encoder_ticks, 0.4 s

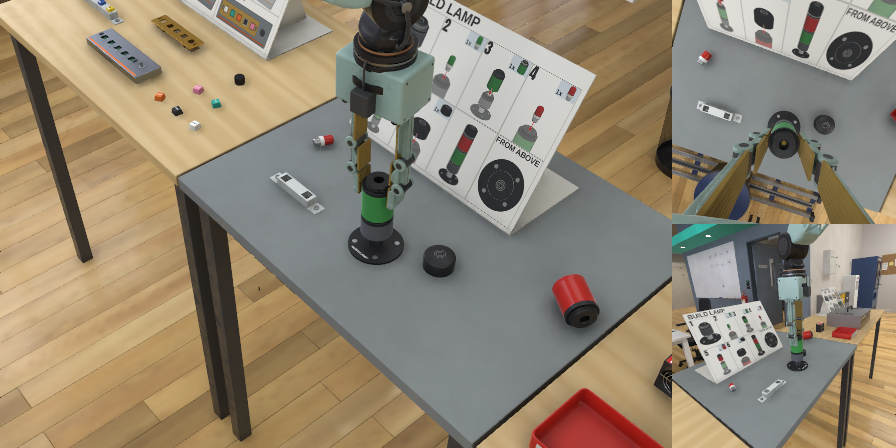R joints 31 44 77 0 59 151, 810 -471 137, 0 0 -100, -4 -100 0, 53. Torso joints 78. Base. Camera -48 -996 1009, 59 42 -69, 58 -81 0
2401,2552,2922,2047,2719,3771,53,78,0,0,2048

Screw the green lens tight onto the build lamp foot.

2401,2552,2921,2046,2720,3920,45,78,0,0,2048
